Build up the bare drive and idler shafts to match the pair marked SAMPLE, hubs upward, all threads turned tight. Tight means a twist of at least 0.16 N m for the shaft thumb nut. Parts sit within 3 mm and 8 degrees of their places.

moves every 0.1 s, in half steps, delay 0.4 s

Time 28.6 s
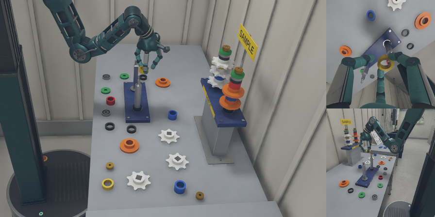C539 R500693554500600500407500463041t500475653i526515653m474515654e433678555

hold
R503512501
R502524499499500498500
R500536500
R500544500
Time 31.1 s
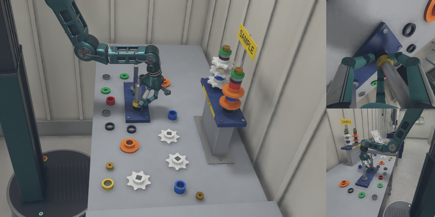C539 R498739552460590485416457468041t500475653i526515653m474515653e440676558

Ri498499500m510494497
R500502500i499500500m503498499
Rt500499500i500500499m499500500
Rt500498500i500500499m498501500
R500496500t500497500i500500499m498501500
R500478500501500497500t500497500i501501500m498501500
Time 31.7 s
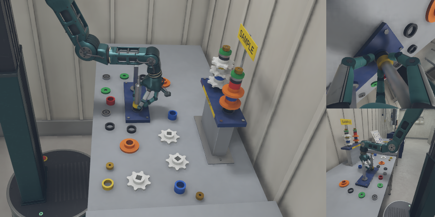C539 R498739552460590485416457468041t500475653i527515654m474515653e440676558

R500454500503500493500t500493500i504502500m496503500
R499430498503500493500t500489500i508505500m492505499
R499418498503500493500t500488500i508504499
R497428499507500484500t500492500i505503499m496503499
R497448499511500475500
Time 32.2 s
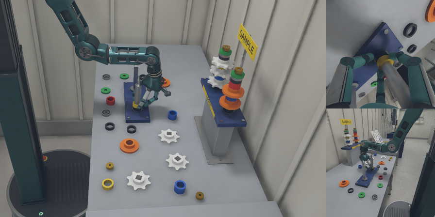C539 R498737552461591485415459467047t500471653i528516653m471517654e439677558

R496460498512500470500
R496464498513500467500
R495462499513500467500
R496454500512500470500
R497436499508500482500
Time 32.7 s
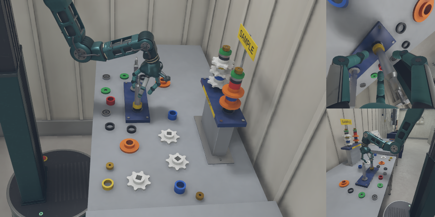C539 R498719552480598492409478465066t500459653i536521652m464521653e431679557

R495424496
R486442480500504500500
R478476462501506502500
R474514436499508503500
R481540416499510503500
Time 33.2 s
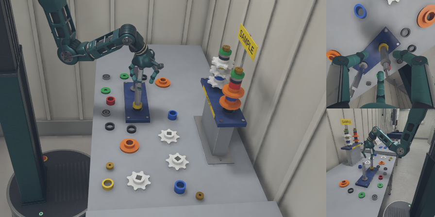C539 R497706552501600500407501464067t500459653i536521652m464521653e425681556

R490554408500512500500
R498558410500514500500
R501562411498514501500
R503562410498512501500
R502562408497512499500
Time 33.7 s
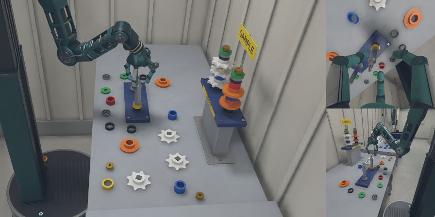C539 R492706537500600500405500470067t500459653i536521652m464521653e422681552

R503560410499512498500
R502560413499512498500
R504556416497510499500
R502544433497508499500
R502528457497506499500
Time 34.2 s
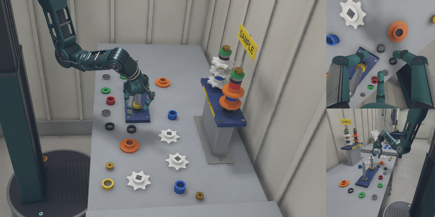C539 R492722513499600501402500482067t500459653i536521652m464521653e424680546

R500514481
hold
hold
R500498500
hold
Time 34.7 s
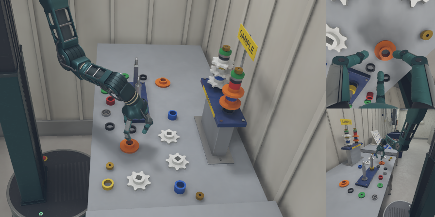C539 R493734496500600500401500489067t500459653i536521652m464521653e427678540

hold
R500514500t500502500i499499500m502499500
R500530500t500508498i492495498m509495498
R503548501t500503500i498499500m502499500
R503554501t500506499i493496499m507496499
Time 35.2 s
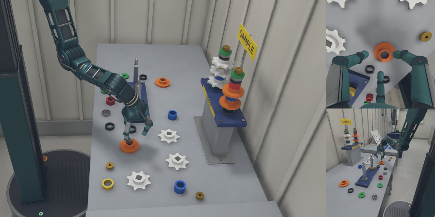C539 R493734496500600500401500489067t500459653i536521652m464521653e427678540

R500546500t500498501i502501501m498501501
R500530500500500500500
R500514500
Rm498501500
hold
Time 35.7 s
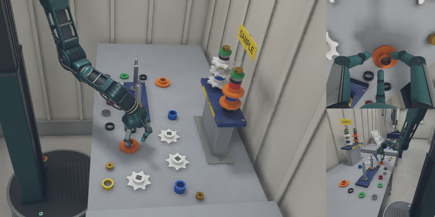C539 R493746496500600500401500489055t500464652i531518652m470518652e428678539

hold
Rt500492500i492495500m508495500
hold
Ri492495500m508495500
Ri493496500m506497500
Ri491495499m509495499
Ri490494498m510494498
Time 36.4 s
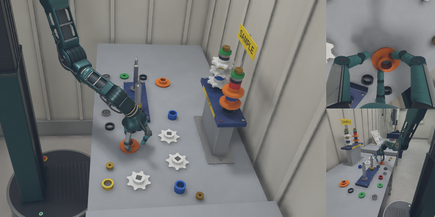C539 R493747496500600500401500489058t500458653i530517652m470517653e428678539

Ri489493497m512493497
Ri487493496m513493496
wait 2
R500486500
R502466503
R504440514500498500500
R504420530500496500500
R505410548500492500500
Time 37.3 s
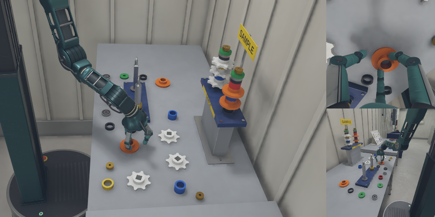C539 R493746496500600500401500489056t500454653i527516654m473515654e428678539

R506410561501492502500
R508414568501490502500
R510416571501490502500
R510418571503490501500
R511418573503490501500
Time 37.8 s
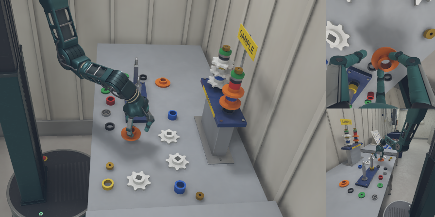C539 R494728504500600500401500485056t500454653i527516654m473515654e426679544

R509418574501490502500
R508420577501490502500
R509424578500490500500
R508432581500488500500
R504458586503488501500
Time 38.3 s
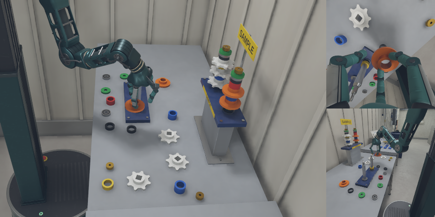C539 R496704524500600500403500476056t500454653i527516654m473515654e429679547

R502484585503490501500
R499506568501492502500
R498514548500494500500
R499514522
R499506505
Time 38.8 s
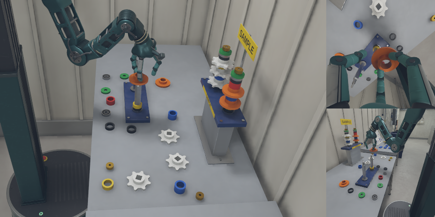C539 R498690546500600500406500467056t500454653i527516654m473515654e434678552

hold
hold
R503512501503500501500
R503526501
R501540502
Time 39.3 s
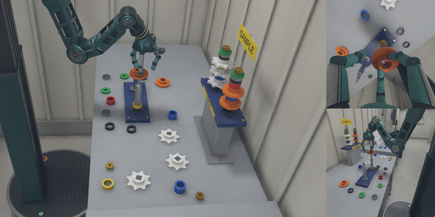C539 R497693552500600500407500464056t500454653i527516654m473515654e432679555

R500546500
R500550500
R500550500
R500556500498498504500
R501558502496500509500
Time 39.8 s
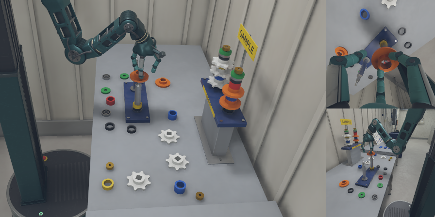C539 R498699552499600501407500464056t500454653i527516654m473515654e428680555

R503550501492500518500
R504538500491500524500
R505532501489500528500
R504530502489500528500
R504530502489500528500
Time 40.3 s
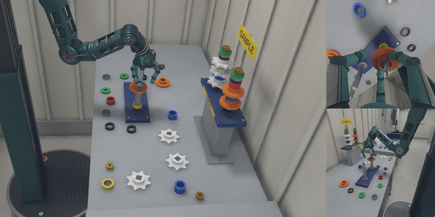C539 R498713552494600499407494464056t500454653i527516654m473515654e426681556

R503534501489500528500
R503546501492500518500
R500554500496500509500
R500548500
R500532500
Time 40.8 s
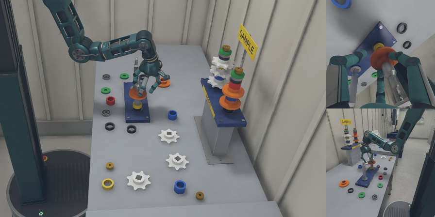C539 R498722552469594489412467466056t500454653i527516654m473516654e438677557

R498516501
hold
hold
hold
R499502498i498499499m502499499
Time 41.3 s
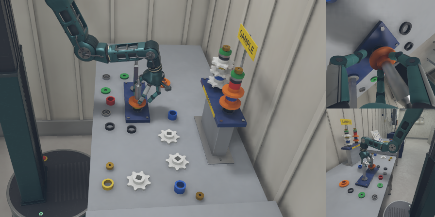C539 R498733552462592487414460467056t500454653i527516654m473516654e439677558

Ri499500500m501500500
Rt500499500i501500500m499500500
R501494502t500498500i501501500m499500500
R500476500t500497500i502501500m499501500
R500456500t500496500i502501500m498501500
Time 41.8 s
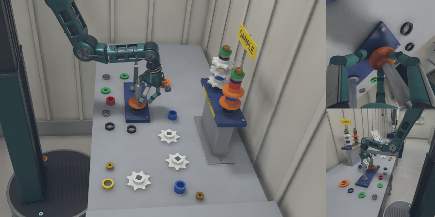C539 R498734552463592487414460467057t500454653i528516654m472516654e438677557

R500444500504500491500t500492500i509505499m491505499
R500440500508500482500t500490500i514508498m485509498
R496448498511500472500t500494500m487507498
R495458499513500467500t500499500i507504499
R495464499514500464500t500503500m498501500
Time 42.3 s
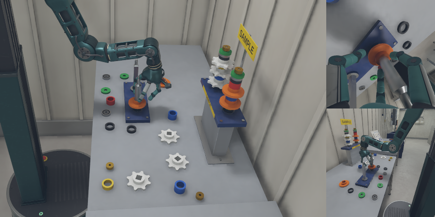C539 R498726552465593488413463467065t500449653i531518654m469518654e438677557

R496458498513500467500t500504500
R496442498510500478500t500505500
R502428499505500488500t500505500
R515438498501502495500
R530462499502506499500
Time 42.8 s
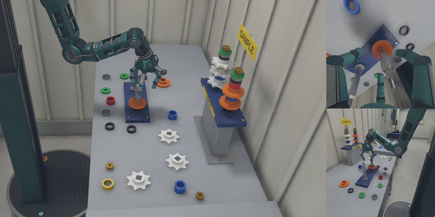C539 R498714552494600498407494464086t500446653i543525653m457525653e425681556

R552504497501510502500
R572542497501514502500
R582566493500514500500
R583574491499514498500
R582578489499514498500
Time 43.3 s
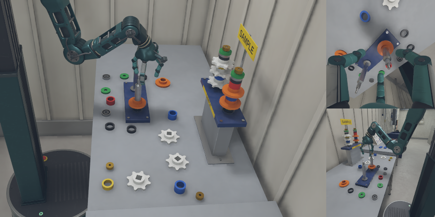C539 R504702552500600501405500468082t500450653i543525653m457525653e432679555

R582578489499516498500
R580576490499516498500
R576572490499514498500
R559558490498510497500
R540540493498508497500
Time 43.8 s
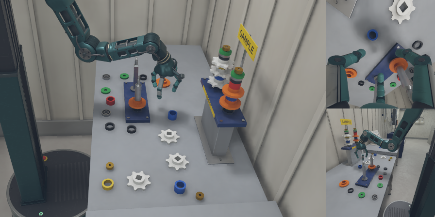C539 R525721549499600501402499480082t500450653i543525653m457525653e444674554

R520520498
hold
hold
hold
R500516500t500503500i498499500m502499500
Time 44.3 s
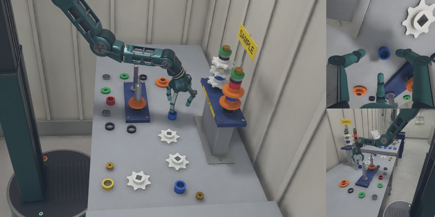C539 R539734547499600501401499489082t500450653i543525653m457525653e457666553

R502534499t500508500i493496500m507496500
R500548500t500502499i497498499m503498499
R499554498t500509498i488493497m512493497
R500546500t500504500i497498500m503498500
R500532500i497498501m504498501
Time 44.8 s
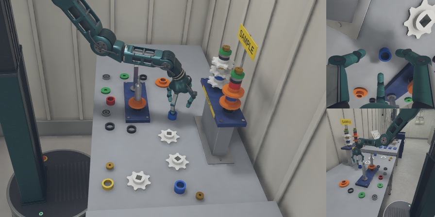C539 R539737548500600501401500489078t500453653i541524653m459524653e457666553

Ri499499501m502499501
R500504500t500510498i487492497m514492496
Rt500502500i499500500m500500499
Rm497502500
Ri506503502m493504502
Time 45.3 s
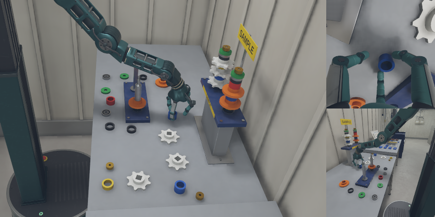C539 R539747547500600500401500489061t500460653i533519652m467519653e462662553

Rt500510500i493496500m507496501
Rt500512500i492495500m507496500
Ri492495500m508495500
Ri495497500m506497500
Ri492495499m509495499
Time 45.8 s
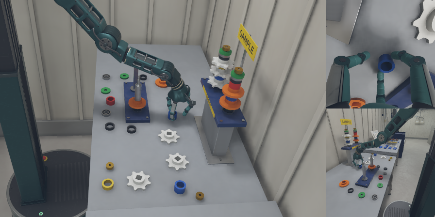C539 R539747547500600500401500489051t500467652i530517653m470517653e462662552

Ri490494498m510494498
Ri489494497m511494497
Ri487493495m513493495
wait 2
R500486500
R498466501
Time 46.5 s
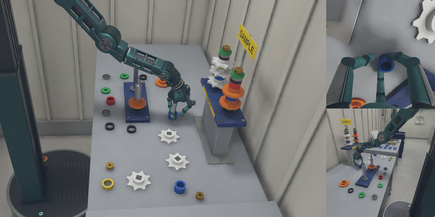C539 R539747547500600500401500489041t500474652i526515654m473515654e462662552

R488438503499498498500
R474414504500494500500
R459404506500492500500
R449402505500490500500
R441406507501488502500
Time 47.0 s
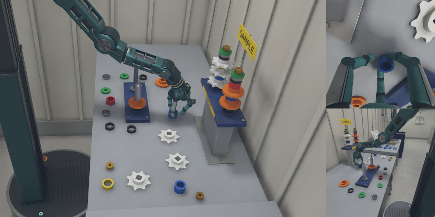C539 R538740548500600500401500489041t500474652i526515654m473515654e457666553

R441406507501488502500
R440408508499488503500
R439408506499488503500
R437410507502488503500
R432416508502486503500
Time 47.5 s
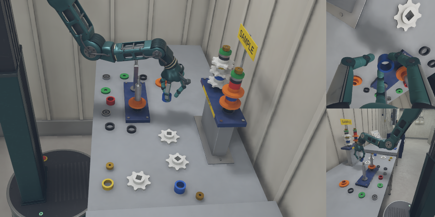C539 R525715549501600500402501480041t500474652i526515653m473515654e443674554

R428436508499486503500
R427462506499488503500
R438490504501490502500
R455510503
R476512503
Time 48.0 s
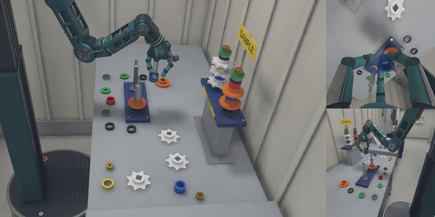C539 R507693551501600500405501469041t500474652i526515653m473515654e439676554

R494504501499498503500
hold
hold
R500500500
hold
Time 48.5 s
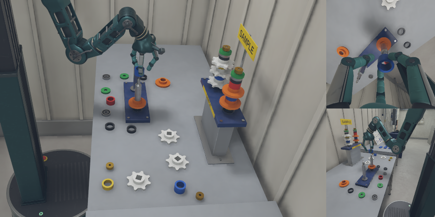C539 R497693552501600501407501464041t500474652i526515653m473515654e432679555

R499508498
R501522497
R502536499
R500546500
R498550501
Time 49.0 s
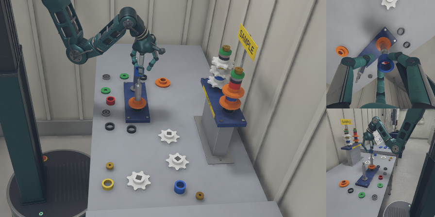C539 R497693552500600500407500464041t500474652i526515653m473515654e432679555

R500552500
R500554500499500503500
R500558500496500509500
R503554501492500518500
R505544501489500525500
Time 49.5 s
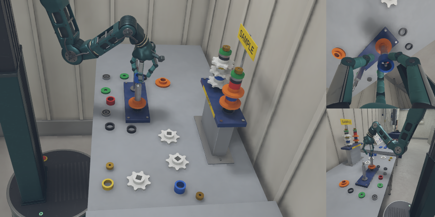C539 R497704552500600500407500464041t500474652i526515653m473515654e425681556

R505534501489500528500
R505530501488500530500
R503530501489500528500
R503532501489500525500
R501532502491500520500
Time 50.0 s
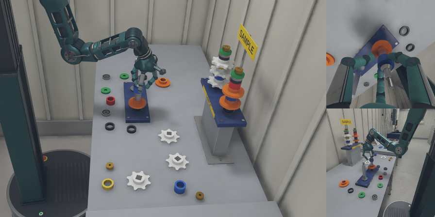C539 R498718552482598494409481464041t500474652i526515653m473515654e430680557

R500530500
R500522500499500503500
hold
R500502500
hold
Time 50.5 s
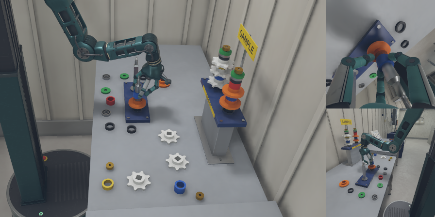C539 R498726552463592486414460467041t500474652i525515653m473515654e439677558

hold
R500502500i499499500m507496498
Ri499500500m501500500
Rt500499500i501500500m499500500
R500496500t500498500i500500499m498501500
R499480498502500496500t500497500i501501499m498501500
